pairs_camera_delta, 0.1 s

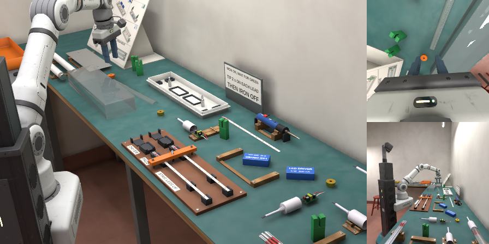R -272 -245 2081, 12 87 49, -51 47 -72, 37. Base. Camera 761, -8 -90 -43

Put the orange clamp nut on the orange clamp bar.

position x=-12 y=-9 z=+26 rotation rx=-3.2 ry=+0.5 rz=+2.4 | base forward=+0 left=+0 turn_left=+0.0
